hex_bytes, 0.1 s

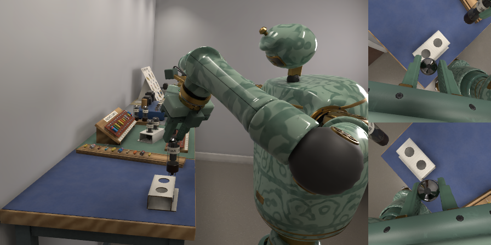R -15 225 856, -25 89 -37, -84 -1 54, 29. L -9 208 684, -28 85 45, 83 -1 55, 30. Base. Camera 421, 2 24 97, 100 -8 0

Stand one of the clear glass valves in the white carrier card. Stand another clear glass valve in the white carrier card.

7F97AA8CD80B8017F6C947C77ED8747DD7FF831C91800800800
